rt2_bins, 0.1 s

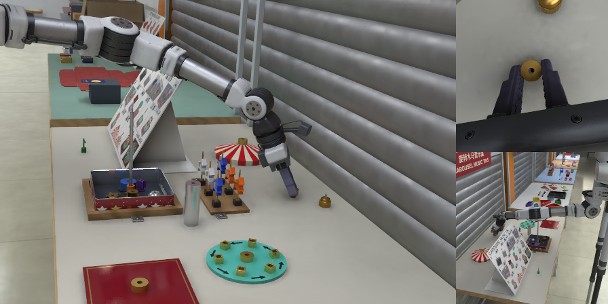R 986 -94 24, 42 -16 -89, -36 -93 0, 22. Base. Camera 456 -1215 509, 29 90 -31, 96 -28 7

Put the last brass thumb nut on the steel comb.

0 126 128 135 128 128 132 254 128 128 128
